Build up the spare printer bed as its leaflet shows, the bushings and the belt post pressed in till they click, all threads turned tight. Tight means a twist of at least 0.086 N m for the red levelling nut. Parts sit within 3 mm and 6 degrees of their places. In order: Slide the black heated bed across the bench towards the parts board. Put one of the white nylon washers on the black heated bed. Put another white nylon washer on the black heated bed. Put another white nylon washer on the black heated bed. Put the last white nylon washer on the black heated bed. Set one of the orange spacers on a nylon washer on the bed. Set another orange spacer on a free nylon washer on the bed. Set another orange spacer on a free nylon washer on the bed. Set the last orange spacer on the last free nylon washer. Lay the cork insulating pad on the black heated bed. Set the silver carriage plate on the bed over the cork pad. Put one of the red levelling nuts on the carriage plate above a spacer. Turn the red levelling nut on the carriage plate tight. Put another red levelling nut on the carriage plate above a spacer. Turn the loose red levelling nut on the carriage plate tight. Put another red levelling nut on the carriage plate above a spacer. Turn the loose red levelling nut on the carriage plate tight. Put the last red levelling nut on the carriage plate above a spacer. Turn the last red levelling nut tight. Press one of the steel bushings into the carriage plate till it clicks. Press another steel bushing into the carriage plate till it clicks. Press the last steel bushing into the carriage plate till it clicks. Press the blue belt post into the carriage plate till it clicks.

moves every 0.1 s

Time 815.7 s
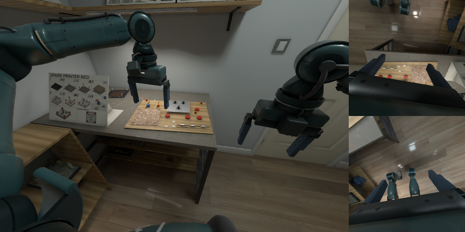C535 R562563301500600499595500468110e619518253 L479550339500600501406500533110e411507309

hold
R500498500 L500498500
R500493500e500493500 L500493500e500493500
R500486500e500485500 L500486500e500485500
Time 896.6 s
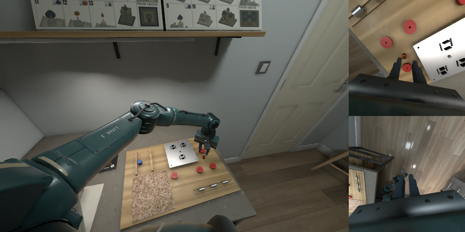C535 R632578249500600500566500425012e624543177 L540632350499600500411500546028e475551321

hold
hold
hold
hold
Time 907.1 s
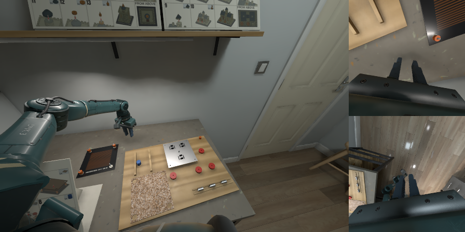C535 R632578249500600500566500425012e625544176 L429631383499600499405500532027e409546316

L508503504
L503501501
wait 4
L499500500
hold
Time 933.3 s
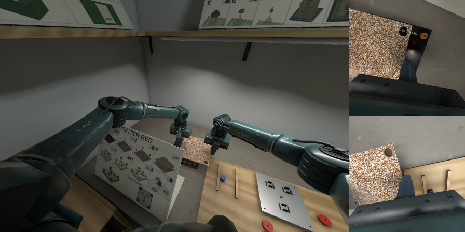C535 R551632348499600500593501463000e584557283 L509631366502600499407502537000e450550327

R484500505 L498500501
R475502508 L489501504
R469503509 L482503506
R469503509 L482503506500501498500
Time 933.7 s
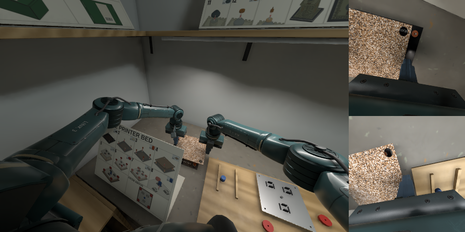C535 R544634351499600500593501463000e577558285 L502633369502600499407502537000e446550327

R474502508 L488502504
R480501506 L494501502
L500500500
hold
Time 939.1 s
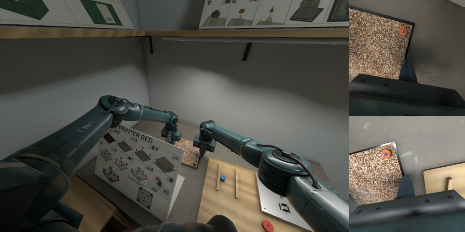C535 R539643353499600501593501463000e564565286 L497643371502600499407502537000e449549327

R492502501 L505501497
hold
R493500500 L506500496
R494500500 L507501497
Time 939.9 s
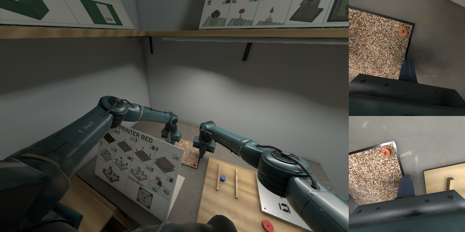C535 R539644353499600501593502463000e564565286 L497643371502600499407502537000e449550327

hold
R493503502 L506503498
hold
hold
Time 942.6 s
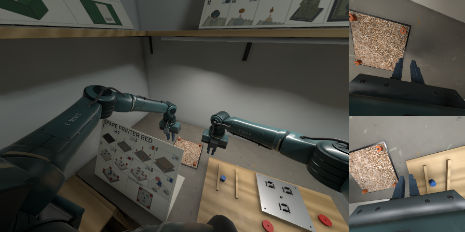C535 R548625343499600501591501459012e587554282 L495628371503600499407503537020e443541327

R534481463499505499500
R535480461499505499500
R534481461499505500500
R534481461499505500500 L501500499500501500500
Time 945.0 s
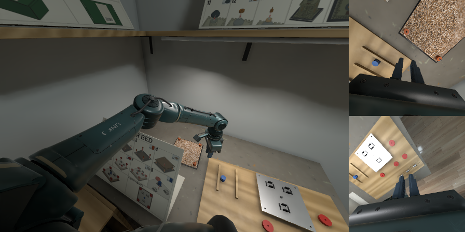C535 R631579250500600500566500425012e626542178 L546627344499600500497500600020e480545321

R507497493 L506501497500503499500
R502499497
L500500501500500500500
hold
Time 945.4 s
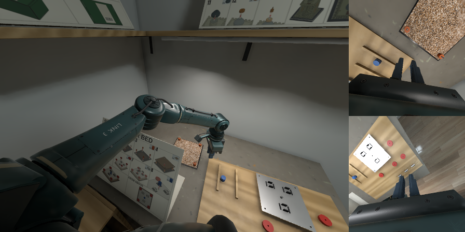C535 R632578249500600500566500425012e625542176 L547627343500600500499500600020e481545320

hold
B500499499
B500496491
B499489477
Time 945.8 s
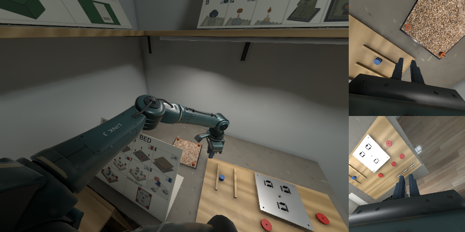C535 R632578249500600500566499425012e626542177 L547628343500600500499500600020e480546320

B497481461
R502501499 B496474447
B496470436
B495468431
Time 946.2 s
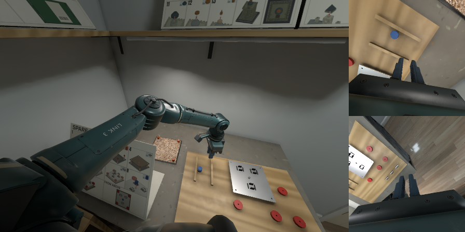C535 R632578249500600500566500425012e625542180 L547628343500600500499500600020e476546320

B495468431
B495470436
B496474444
B497480456
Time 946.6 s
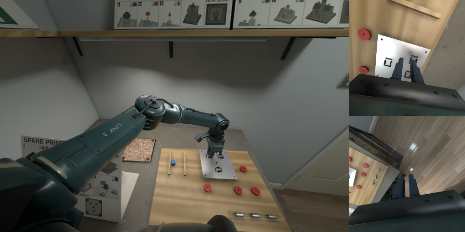C535 R632578249500600500566500425012e625542179 L547628343500600500499500600020e478546320

B499487471
hold
hold
hold
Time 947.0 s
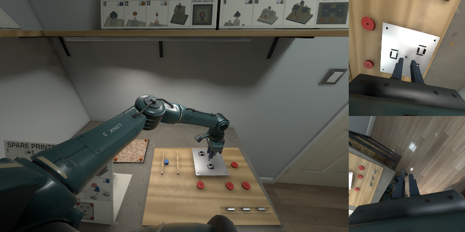C535 R632578249500600500566500425012e626542176 L547628343500600500499500600020e481546320

hold
hold
L500500500
hold
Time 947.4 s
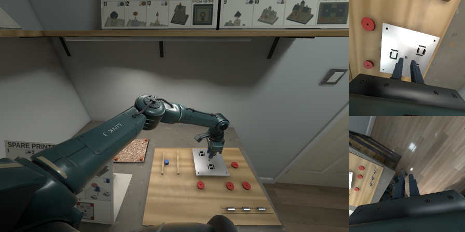C535 R632578249500600500566500425012e625542176 L547628343500600500499500600020e481546320

hold
hold
L503513499
L504525499
L503527498
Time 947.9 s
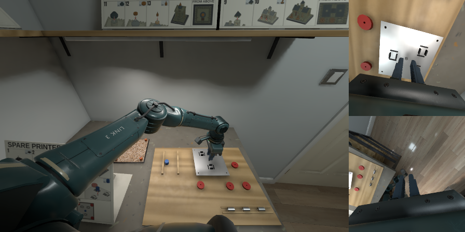C535 R632578249500600500566500425012e626542176 L548633343500600500499500600020e483550319

L502520499
L501511500
hold
L500500500
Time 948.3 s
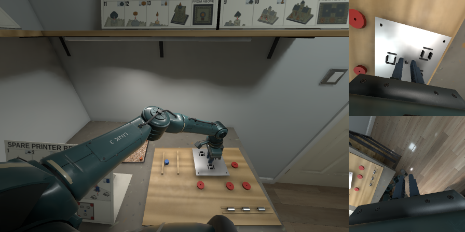C535 R632578249500600500566500425012e625542176 L548638343500600500499500600020e484554317

hold
L500500500500500500480
hold
hold
hold
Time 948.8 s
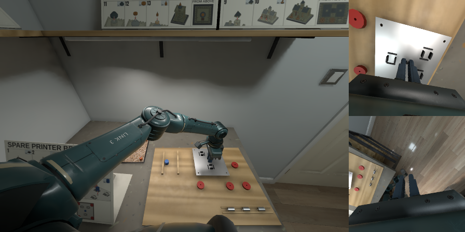C535 R632578249500600500566500425012e625542176 L548638343500600500499500600007e484554317

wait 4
L499500500
hold
hold
hold
L498486501
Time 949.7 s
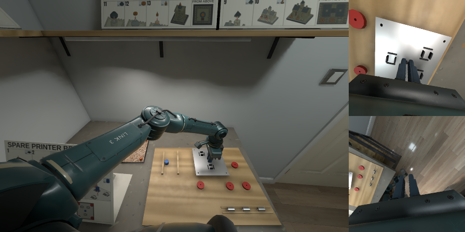C535 R632578249500600500566500425012e625542176 L548638343500600500499500600007e484553317

L493473502e488476509
L478471505
L460479508
L449488511
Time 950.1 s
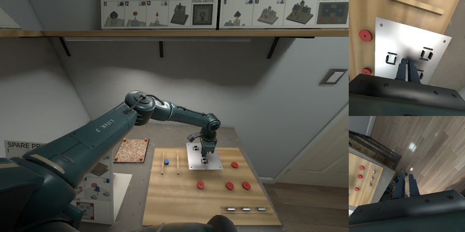C535 R632578249500600500566500425012e625542176 L536628345500600500499500600007e473544323

L446493512
Re500501500 L446497511e453488509
L446497511e453488505
L446498512e455490502
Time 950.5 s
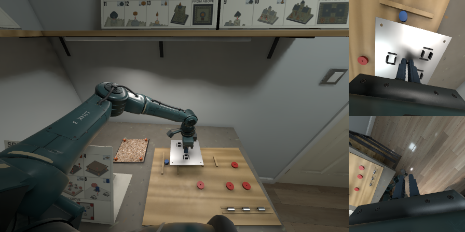C535 R632578249500600500566500425012e625542176 L516627349500600500499500600007e452539327

L446500512e455494499
L447500511e456494496
L446500511e457497494
L447501511e460497492
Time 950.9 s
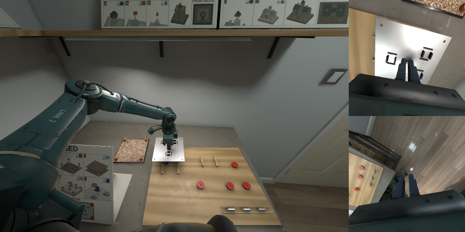C535 R632578249500600500566500425012e625542176 L490627355500600500499500600007e433537326

L445502511
L447502511
L447503511e462510486
L447505511e464510484
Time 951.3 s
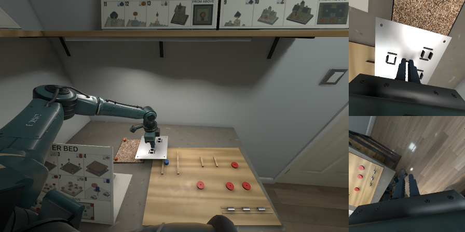C535 R632578249500600500566500425012e625542176 L467629359500600500499500600007e416538320

L447506511e468508484
L450506511e475504486
L454506509e480503488
L466504507e487502492
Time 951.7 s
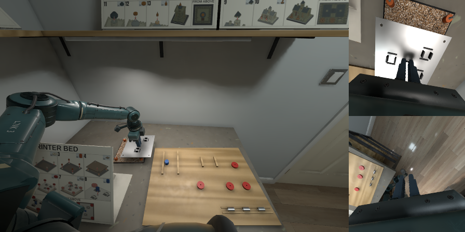C535 R632578249500600500566500425012e626542176 L447632364500600500499500600007e405540314

L479503505
L490501503
L497499500500499500500
hold
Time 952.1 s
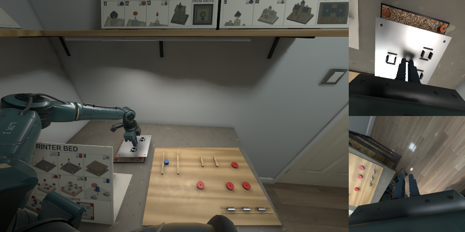C535 R632578249500600500566500425012e626542176 L443632364500600500498500600007e403541312

hold
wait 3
L491500500
L483500499501500501500
L482502499
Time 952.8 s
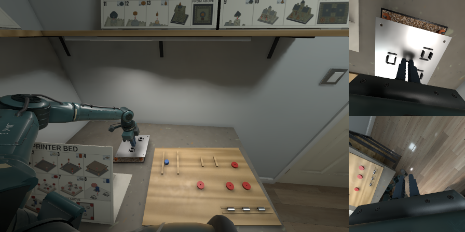C535 R632578249500600500566500425012e625542176 L439632364500600500498500600007e401541311

L488502499
hold
L498500500
hold
hold
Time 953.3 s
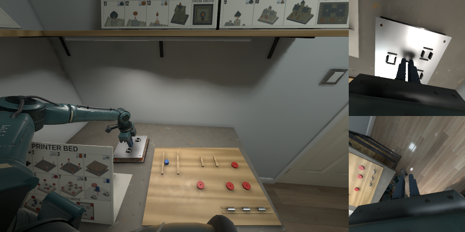C535 R632578249500600500566500425012e626542176 L436633364499600501498499600007e399541310

L501501500
L501504500
L501505500
L500504500
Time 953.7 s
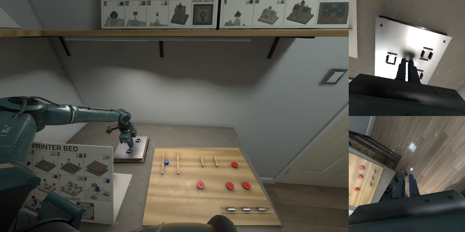C535 R632578249500600500566500425012e626542176 L436635364499600501498499600007e400542310

hold
hold
hold
L500503500
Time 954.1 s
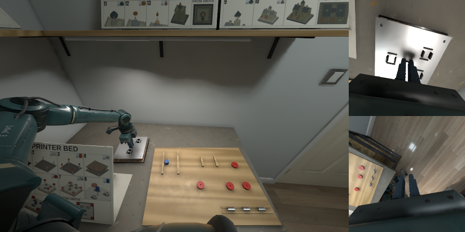C535 R632578249500600500566500425012e626542176 L436636364499600501498499600007e400542310

L500507500
hold
L500501500
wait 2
L500501500500500500513
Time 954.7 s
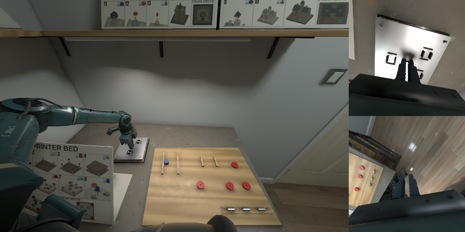C535 R632578249500600500566500425012e625542176 L436637364499600501498499600007e401543311

L500500500
hold
hold
hold
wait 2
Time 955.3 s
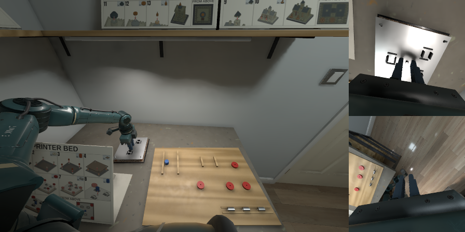C535 R632578249500600500566500425012e626542176 L436637364499600501498499600020e401543311

L504487499500500500525
L511475497499500499500
L527478492499499499500e503489504
L542490487500498500500e514492510
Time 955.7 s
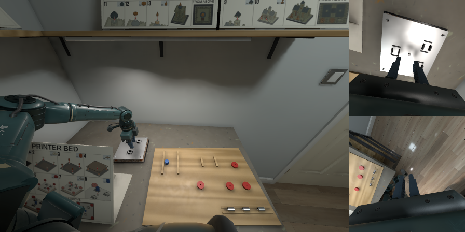C535 R632578249500600500566500425012e626542177 L442630363500600500497500600038e401540311

L551496486500497500500e520494514
L552497485500497500500e524498516
L552497485500498500500e527497516
L552498484500498500500e529499516
